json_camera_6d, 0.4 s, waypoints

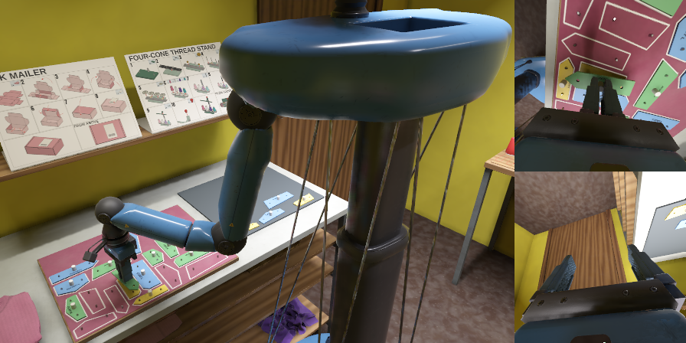R 466 -59 1545, -28 51 82, -86 26 -45, 94. L -383 301 1109, 2 88 47, -73 -31 61, 11. Base. Camera 846, -2 -89 -46
{"right": {"position": [0.466, -0.059, 1.545], "rotation": [0.437, 0.823, -0.363, -0.855, 0.255, -0.451], "gripper": 0.094}, "left": {"position": [-0.383, 0.301, 1.109], "rotation": [-0.681, 0.356, -0.640, -0.732, -0.307, 0.609], "gripper": 0.011}, "base": [0.000, 0.000, 0.000]}

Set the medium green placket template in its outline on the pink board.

{"right": {"position": [0.466, -0.059, 1.545], "rotation": [0.437, 0.823, -0.363, -0.855, 0.256, -0.451], "gripper": 0.094}, "left": {"position": [-0.402, 0.331, 1.075], "rotation": [-0.774, 0.304, -0.556, -0.633, -0.355, 0.688], "gripper": 0.000}, "base": [0.000, 0.000, 0.000]}
